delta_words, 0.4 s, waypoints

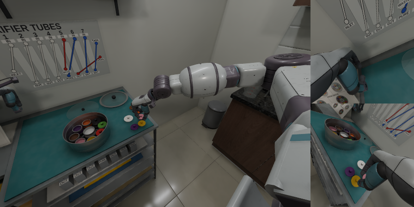R -83 501 507, -1 100 0, -90 -1 44, 7, tips 21 38 154, 23 77 155, 9 54 93. L -722 421 487, 0 100 0, 69 0 -72, 15, tips 24 -33 133, 26 -83 135, 8 -54 93. Base. Camera 1420, 0 62 78, 100 0 0

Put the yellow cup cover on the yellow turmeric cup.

R down 31 near 1 tipaway 0 close 1t500500500i500500500m500500500 L down 1 close 1t500500500i500500500m500500500 B500500500
